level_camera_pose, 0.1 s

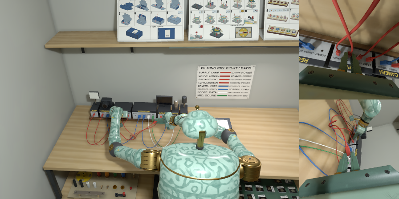R 6 1117 1362, -79 37 48, -30 -93 22, 11. L -256 1192 1528, 9 71 70, -99 1 12, 11. Base. Camera 1262, -3 57 82, 100 4 0
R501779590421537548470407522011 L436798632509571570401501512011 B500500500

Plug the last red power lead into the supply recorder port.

R502779591421537548471407523000 L436798633509570571401501512000
